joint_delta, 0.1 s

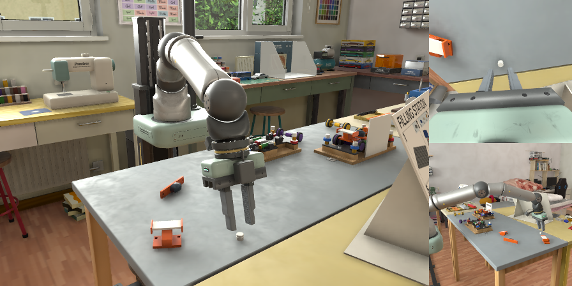R joints 28 68 21 41 -18 59 -9, 768 -261 42, 26 -2 -97, 10 100 0, 31. Torso joints 464. Camera 1189 -623 373, -77 56 -31, 58 81 0

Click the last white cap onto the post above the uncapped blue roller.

R500512497507499481500500
